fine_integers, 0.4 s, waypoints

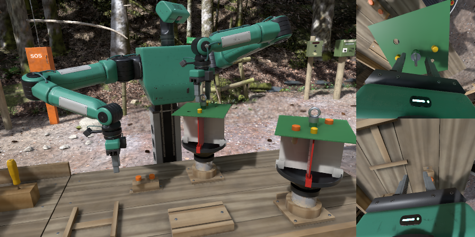R 484 -349 931, 0 0 -100, -99 14 0, 41. L 432 33 1146, 1 0 -100, -47 88 0, 54. Base. Camera 1353 -361 1368, -91 28 -29, 30 95 -4
48431,-34929,93100,20582,-23706,-7,4084,43195,3325,114621,-7538,30431,54,5390,0,0,0

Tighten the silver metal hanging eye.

48426,-34903,93119,20577,-23701,10,4084,43234,3356,114610,-11247,29317,82,351,-1,3,0
